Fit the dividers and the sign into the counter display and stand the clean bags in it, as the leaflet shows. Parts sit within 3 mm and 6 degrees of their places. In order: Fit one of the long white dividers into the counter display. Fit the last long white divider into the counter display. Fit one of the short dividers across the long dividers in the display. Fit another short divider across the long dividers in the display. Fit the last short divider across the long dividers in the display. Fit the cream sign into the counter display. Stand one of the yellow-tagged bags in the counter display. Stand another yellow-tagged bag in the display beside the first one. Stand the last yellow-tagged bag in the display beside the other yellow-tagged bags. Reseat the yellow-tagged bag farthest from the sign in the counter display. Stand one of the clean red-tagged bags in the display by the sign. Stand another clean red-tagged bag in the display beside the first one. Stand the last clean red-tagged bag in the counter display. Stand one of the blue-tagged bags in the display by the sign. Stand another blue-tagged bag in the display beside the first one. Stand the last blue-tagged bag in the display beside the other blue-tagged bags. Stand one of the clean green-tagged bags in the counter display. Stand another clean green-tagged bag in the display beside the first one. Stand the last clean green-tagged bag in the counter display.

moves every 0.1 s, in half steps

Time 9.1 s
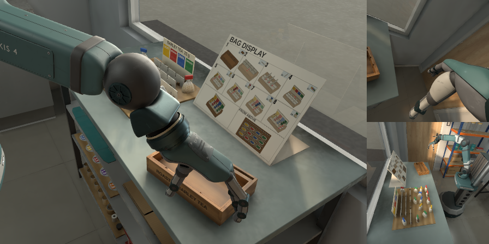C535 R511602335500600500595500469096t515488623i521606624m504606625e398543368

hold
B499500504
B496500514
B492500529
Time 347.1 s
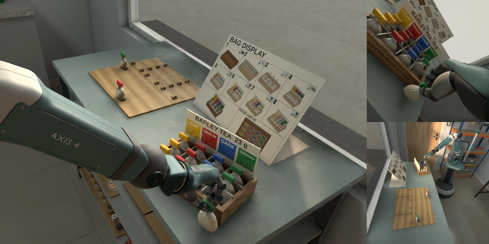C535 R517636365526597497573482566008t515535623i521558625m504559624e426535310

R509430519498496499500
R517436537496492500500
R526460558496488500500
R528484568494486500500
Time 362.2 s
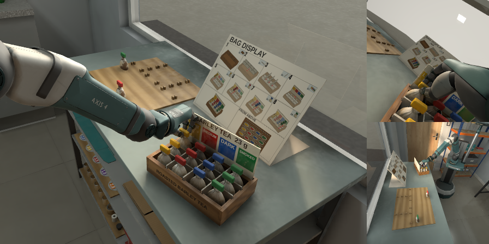C535 R504634427522589539562456565008t515535624i521558625m504558625e435544332

R500472500
R500470500
R502466501497500503500
R504466502491500505500
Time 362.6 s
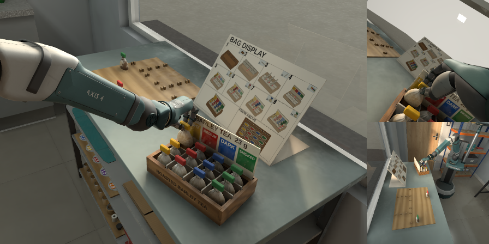C535 R504627427521590537563458566008t515535624i521558625m504558625e433542329

R504474502491500507500
R502486501491500507500
R502496501
R500500500497500501500
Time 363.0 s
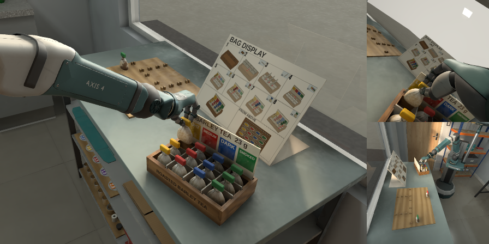C535 R504625427518593532564464568008t515535624i521558625m504558625e432541328

R500500500
hold
R500502500
R499518497497500501500
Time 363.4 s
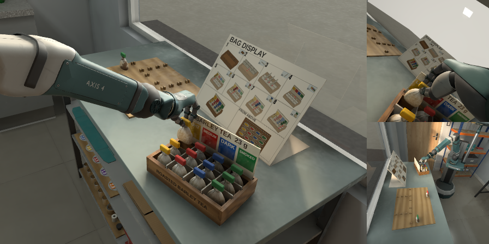C535 R504625427517593532564465568008t515535624i521558625m504558625e432541329

R498534495
R498546495497500501500
R499550497
R500544500
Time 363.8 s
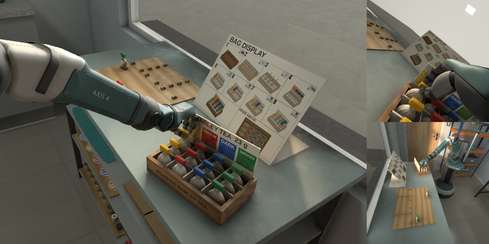C535 R504635426517594530564466569008t515535624i521558625m504558625e435543331

R500534500t500508498i499496499
R499520497t500503500i500499500m500499500
Rt500499500i500501500m500501500
Rt500497500i500503500m500504500
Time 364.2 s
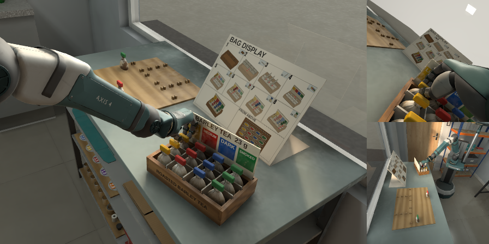C535 R504638426517594530564466569009t515535625i521559625m504558626e436545333

Rt500496500i500504500m500504500
Rt500496500
Ri500501500m500502500
Rm500502500
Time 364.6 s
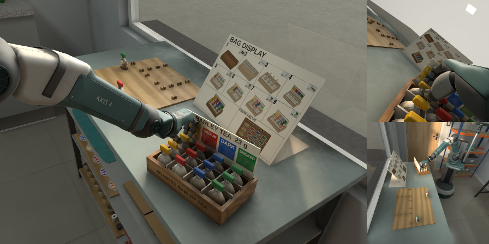C535 R504638426517594530564466569017t515530625i521563625m504563625e436545333

hold
Ri500501500
hold
hold
R498482495
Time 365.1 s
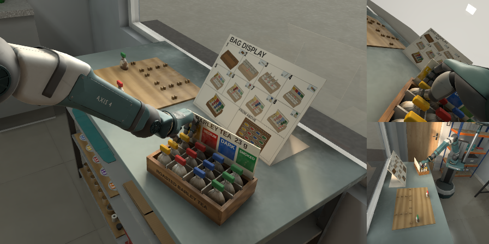C535 R504638426517594530564466569018t515530625i521564625m504564626e436545333

R496462490
R494446484
R497440477497502501500t500494500i500506500m500505500
R507444451491502501500t500487500i500513500m500513500
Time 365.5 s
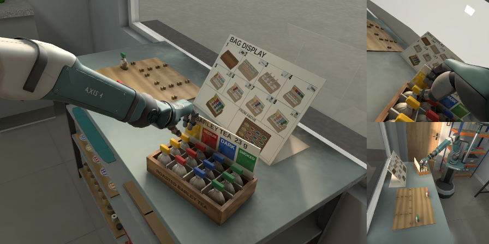C535 R503628423517594530565467569020t515529625i521565625m504565626e432541327

R517454423483504499500
R519462408480504500500
R516466409480504500500
R513472427485504500500
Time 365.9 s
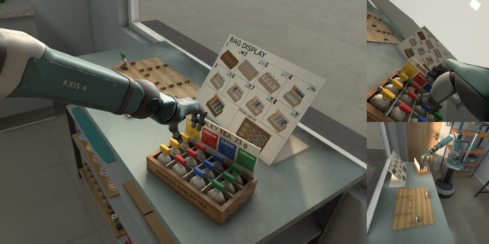C535 R506620407518597519567474570043t515518625i521576625m504576626e425536316

R509482447488502502500
R507492473
R505498489
R503500497498500499500
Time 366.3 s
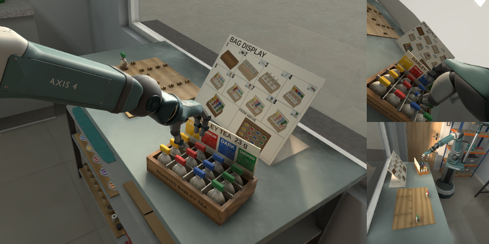C535 R507617398518598512568479571044t515517625i521577625m504577626e423535313

hold
R499498497t500495500i500505500m500505500
R492486492t500487500i500513500m500513500
R485472483
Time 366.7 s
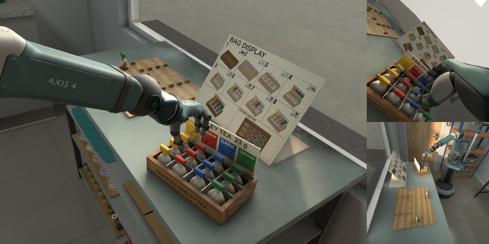C535 R507616397518598512567479571054t515513625i521581625m504582626e422535312

R475454472
R466442466
R471448471
R481466479
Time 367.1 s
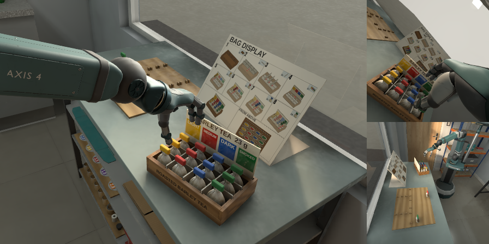C535 R501605390518598512567479571070t515504625i521589625m504590626e413533303

R491486490
hold
hold
hold
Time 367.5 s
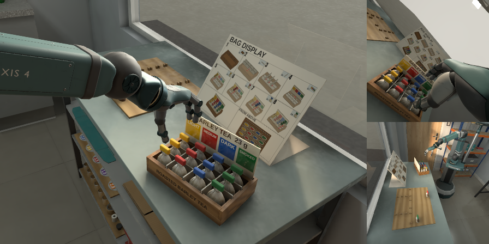C535 R500603389518598512568479571070t515504625i521589625m504590626e412533302

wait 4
R500498500
hold
hold
hold
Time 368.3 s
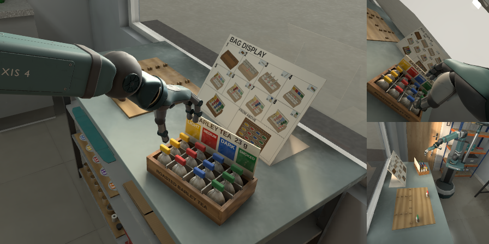C535 R500603389518598512568479571070t515504625i521589625m504590626e412533302

hold
hold
hold
hold
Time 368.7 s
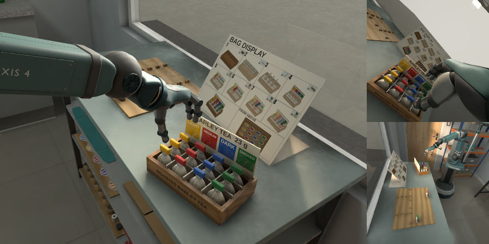C535 R500603389518598512568479571070t515504625i521589625m504590626e412533302

done
